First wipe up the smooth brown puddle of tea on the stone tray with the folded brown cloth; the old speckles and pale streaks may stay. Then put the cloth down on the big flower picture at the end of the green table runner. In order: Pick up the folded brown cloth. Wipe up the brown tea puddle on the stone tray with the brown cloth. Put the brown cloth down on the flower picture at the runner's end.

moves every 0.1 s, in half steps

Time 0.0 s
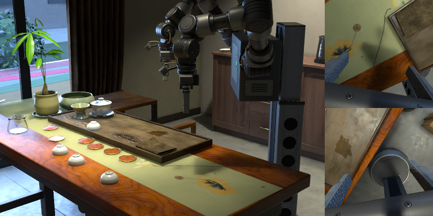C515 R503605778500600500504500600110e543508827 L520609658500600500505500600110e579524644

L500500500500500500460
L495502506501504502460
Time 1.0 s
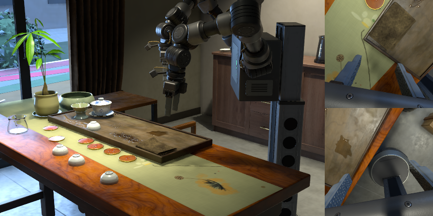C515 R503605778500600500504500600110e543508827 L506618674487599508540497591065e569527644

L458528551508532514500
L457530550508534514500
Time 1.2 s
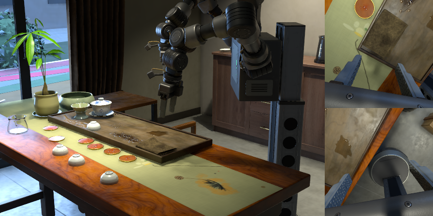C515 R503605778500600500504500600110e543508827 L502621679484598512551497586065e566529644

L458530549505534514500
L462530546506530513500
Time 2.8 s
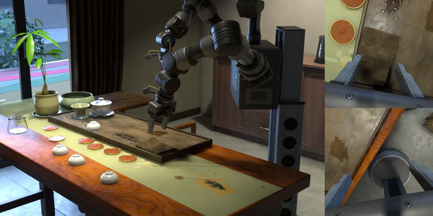C515 R503617778500600500504500600110e543517827 L493641690479595522571500570065e555544646

R500546500e500546500 L500544500e502544499
R501544502e500544500 L500542500e502544499
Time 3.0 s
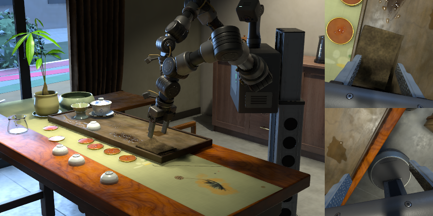C515 R503621778500600500504500600110e542522827 L493646690479595522571500570065e555549646

R501536502e504540502 L500534500e504540499
Re507528503 Le506526501
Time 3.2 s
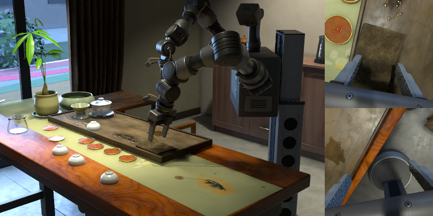C515 R503625778500600500504500600110e543526827 L493649690479595522571500570065e555553646

R500504500
L501498502
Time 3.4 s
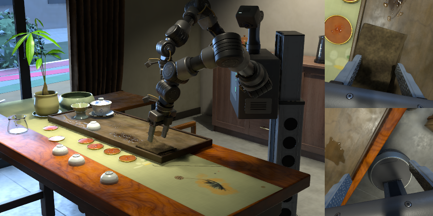C515 R503624778500600500504500600110e543528827 L493649690478595522571500570065e556554646

hold
hold
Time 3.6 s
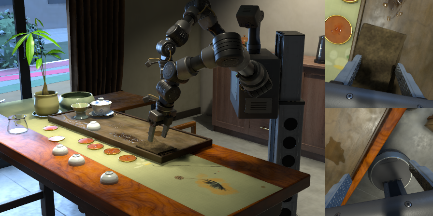C515 R503624778500600500504500600110e543528827 L493649690478595522571500570065e556554646

hold
L500508500
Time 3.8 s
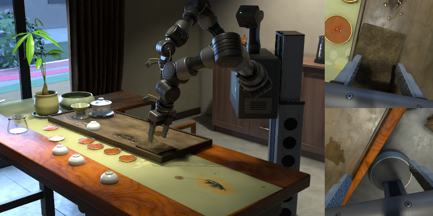C515 R503625778500600500504500600110e543528827 L493649690479595522571500570065e556554646

L499522498
L498532497
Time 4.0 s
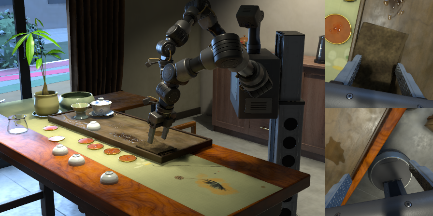C515 R503625778500600500504500600110e543528827 L493652690479595522571500570065e555555646

L499530498
L500522500
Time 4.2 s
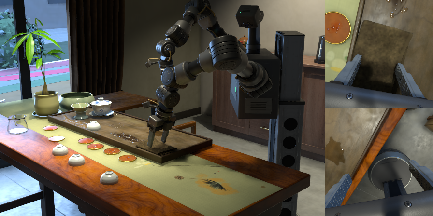C515 R503625778500600500504500600110e543528827 L492655690479595522571500570065e554557646

L501516502500502503500
L500512500
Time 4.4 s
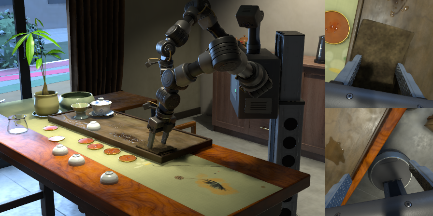C515 R503625778500600500504500600110e543528827 L492656690478595522572501570065e553558645

L500510500500500500500
L500508500
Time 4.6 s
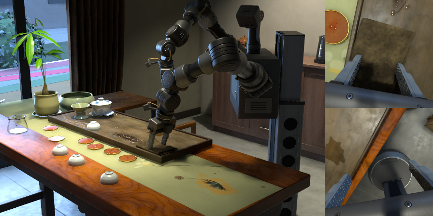C515 R503625778500600500504500600110e543528827 L492657690478595522571500570065e553558645

L500508500
hold
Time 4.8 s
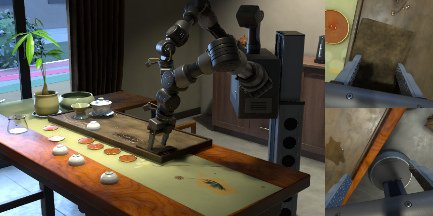C515 R503625778500600500504500600110e543528827 L492657690478595522571500570065e553558645

L500504500
hold
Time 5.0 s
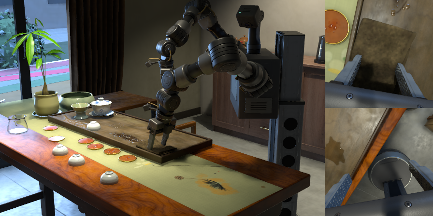C515 R503625778500600500504500600110e543528827 L492657690478595522571500570065e553558645

hold
L500504500500500500490
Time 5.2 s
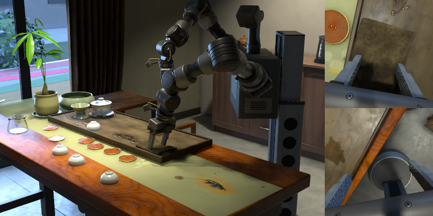C515 R503625778500600500504500600110e543528827 L492657690478595522571500570065e553558645

L500504500500500500490
L500504500500500500490
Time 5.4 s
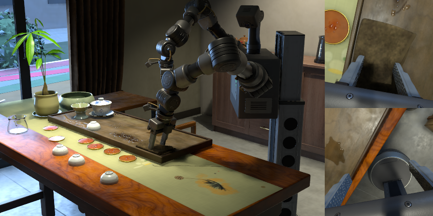C515 R503625778500600500504500600110e543528827 L492657690478595522571501570056e553558645

L500504500500500500490
L500504500500500500490
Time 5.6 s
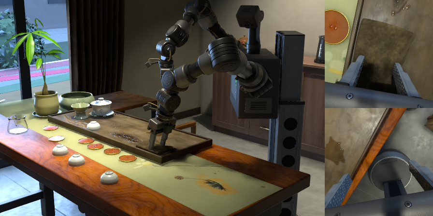C515 R503625778500600500504500600110e543528827 L492657690477595522571501570048e553558645

L501504502502500499490
L501504502502500499490
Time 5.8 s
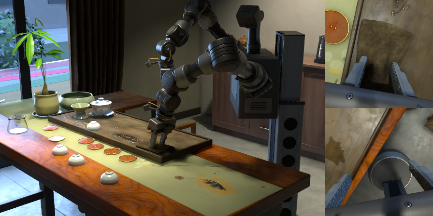C515 R503625778500600500504500600110e543528827 L492657690478595522571500570038e553558645

L500504500500500500490
L502504499499500498490
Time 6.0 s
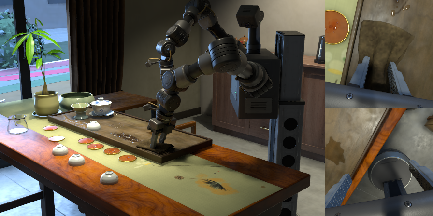C515 R503625778500600500504500600110e543528827 L492657690477595522571501570029e553559645

L502504499499500498490
L500504500500500500490
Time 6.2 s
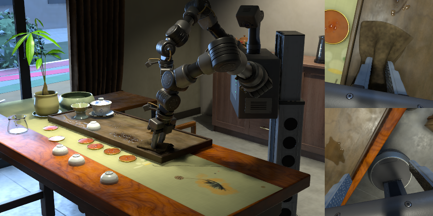C515 R503625778500600500504500600110e543528827 L492657690478595522571501570020e553558645

L500504500500500500490
L502504499502500499491
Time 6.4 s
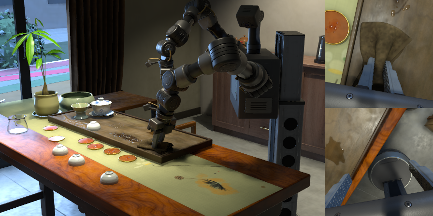C515 R503625778500600500504500600110e543528827 L492657690477595522571501570015e553558645

L502504499500500497491
L500504500499500498493
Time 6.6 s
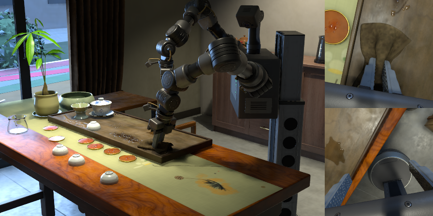C515 R503625778500600500504500600110e543528827 L492657690478595522571500570013e553558645

L500504500500500500493
L501498502500502500493
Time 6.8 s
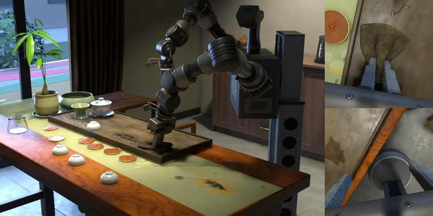C515 R503625778500600500504500600110e543528827 L492657690478595522571501570013e553558645

L503478505502502499500
L503456518503504500500
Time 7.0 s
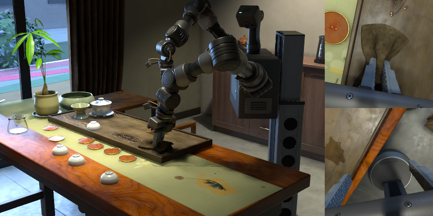C515 R503625778500600500504500600110e543528827 L493654690478595523572500569012e553558645

L504434541504506499500
L510432566504506499500
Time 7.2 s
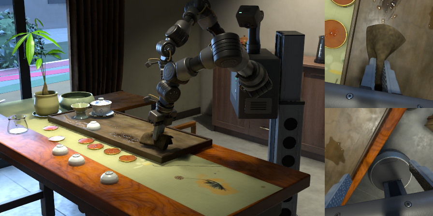C515 R503625778500600500504500600110e543528827 L493648695478595524574499568012e555554646

L515454587506506501500
L517478601506508501500
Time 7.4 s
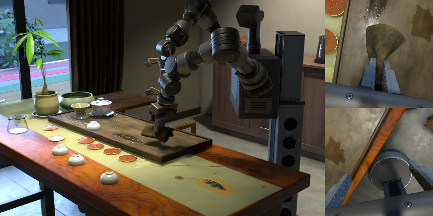C515 R503625778500600500504500600110e543528827 L495644704478594526575499566012e554550649

L517494608506508501500
L515498609507508500500
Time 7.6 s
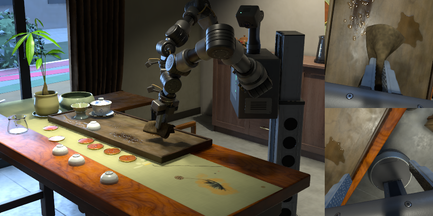C515 R503625778500600500504500600110e543528827 L496643714479594528576498564012e550548654

L516498611507508500500e450492547
L518500609507508500500e445504543
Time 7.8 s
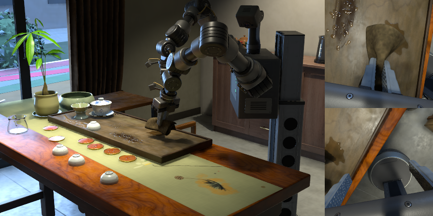C515 R503625778500600500504500600110e543528827 L498643725480593530578497562012e545546659

L518508607506508501500e441514544
L515514602507508503500e440522547
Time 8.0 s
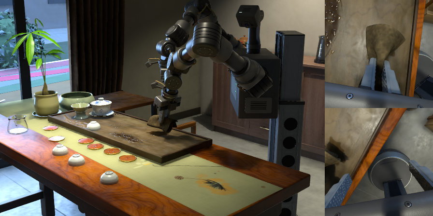C515 R503625778500600500504500600110e543527827 L499644736480593532580496560012e539547664

L513518588506508501500e446520548
L512516572506506501500
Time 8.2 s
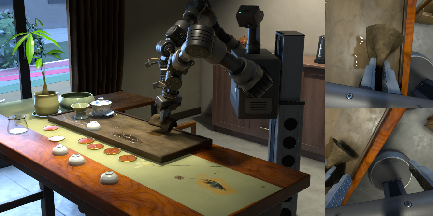C515 R503625778500600500504500600110e543528827 L500646744480592534581496558012e533549669

L511516554504504499500
L506512537
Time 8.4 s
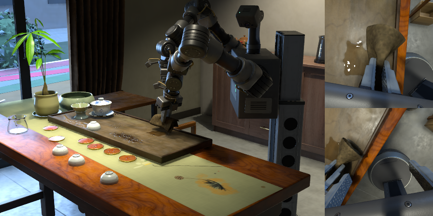C515 R503625778500600500504500600110e543528827 L501648749481591535582495557012e529550673

L503506518503502500500
hold
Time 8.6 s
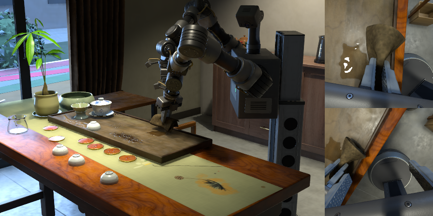C515 R503625778500600500504500600110e543528827 L501648751481591536582495557012e528550675

R500500500
hold
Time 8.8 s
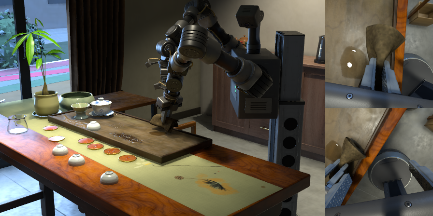C515 R503625778500600500504500600110e543528827 L501648750480591536582495557012e528550675

hold
hold
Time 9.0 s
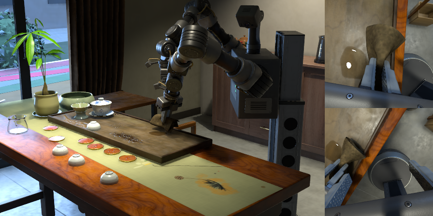C515 R503625778500600500504500600110e543528827 L501648751480591536582495557012e528550675

hold
L500514500
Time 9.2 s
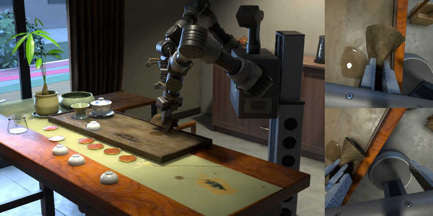C515 R503625778500600500504500600110e543528827 L501648750480591536582495557012e528550675

L501532502
L501540502
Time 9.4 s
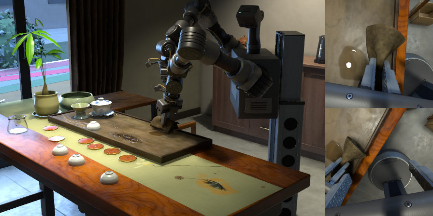C515 R503625778500600500504500600110e543528827 L502652751481591536582495557012e527552675

L500534500499500498500
L500524500
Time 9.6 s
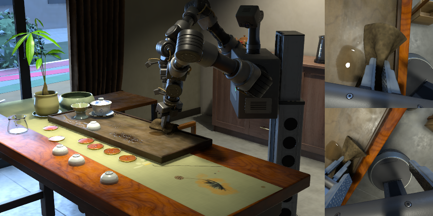C515 R503625778500600500504500600110e543528827 L501655751481591536582495557012e525554676

L500518500
L487508492
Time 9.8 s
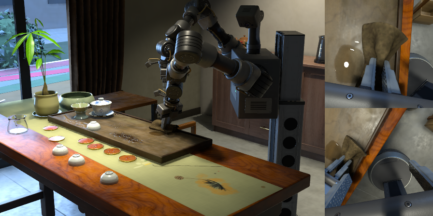C515 R503625778500600500504500600110e543528827 L501656751481591536582495557012e524555677

L472500481
L455500468
